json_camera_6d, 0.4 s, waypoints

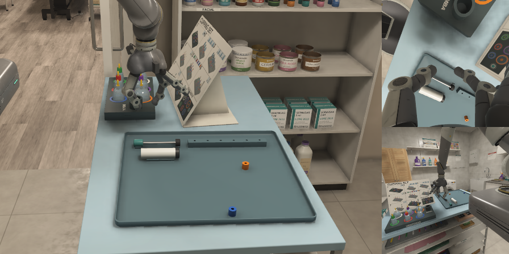R -136 -80 1414, -4 84 53, 83 -27 49, 38, tips 0 -32 176, 30 124 157, 0 30 178, -30 125 157. Base. Camera 703, 3 -89 -46
{"arm": {"position": [-0.136, -0.080, 1.414], "rotation": [-0.561, -0.461, 0.687, 0.827, -0.272, 0.493], "gripper": 0.038, "thumb": [0.000, -0.032, 0.176], "index": [0.030, 0.124, 0.157], "middle": [0.000, 0.030, 0.178], "ring": [-0.030, 0.125, 0.157]}, "base": [0.000, 0.000, 0.000]}

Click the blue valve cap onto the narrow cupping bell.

{"arm": {"position": [-0.082, -0.002, 1.300], "rotation": [-0.460, -0.465, 0.756, 0.888, -0.215, 0.407], "gripper": 0.039, "thumb": [0.000, -0.032, 0.176], "index": [0.030, 0.125, 0.157], "middle": [0.000, 0.030, 0.178], "ring": [-0.030, 0.125, 0.157]}, "base": [0.000, 0.000, 0.000]}
